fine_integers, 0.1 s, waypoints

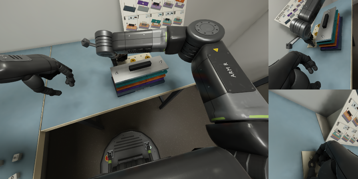R 583 -15 2, 0 0 -100, 90 -44 0, 9, tips 18 29 107, 18 62 108, 6 43 74, -10 40 66, -21 39 59. L 363 167 145, 0 0 -100, -75 66 0, 27, tips 15 -26 124, 24 -68 125, 7 -67 125, -10 -41 66, -21 -39 59. Base. Camera 178 -14 401, 47 -14 -87, -20 -98 5
58291,-1534,204,26696,16552,60,863,1756,2907,10693,1818,6218,10797,608,4322,7446,-1002,4015,6617,-2097,3888,5942,36307,16688,14514,13009,-28593,-61,2651,1463,-2595,12438,2375,-6767,12525,656,-6726,12493,-994,-4073,6579,-2089,-3932,5949,0,0,0

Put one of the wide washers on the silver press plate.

58270,-1509,97,26615,16688,65,693,1756,3107,10493,1818,5918,10597,608,4322,7247,-1002,4015,6517,-2134,3886,5876,36331,16736,14518,13082,-28561,-57,2723,1465,-2572,12428,2371,-6839,12559,654,-6796,12504,-1002,-4084,6472,-2060,-3937,5960,20,6,5
